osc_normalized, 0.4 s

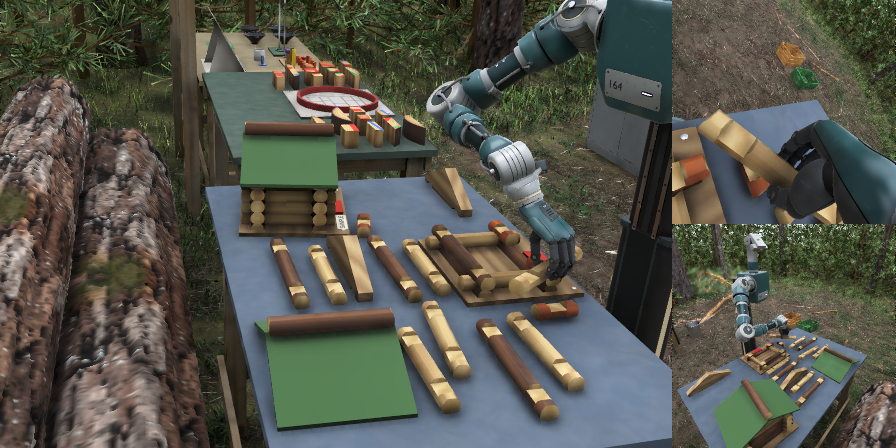R 269 34 110, 0 0 -100, -35 94 0, 28, tips 15 26 124, 21 68 125, 4 68 125, -13 67 122, -28 65 109. Base. Camera 1328 998 789, -46 -79 -41, -87 49 4

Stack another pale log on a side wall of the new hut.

[-0.045, -0.298, 0.003, 0.006, 0.002, -0.440, 0.73, 0.000, 0.000, 0.000, 0.000, 0.000, 0.000, 0.000, 0.000, 0.000, 0.000, 0.000, 0.000, 0.000, 0.000, 0.000, 0.000, 0.000, 0.000]
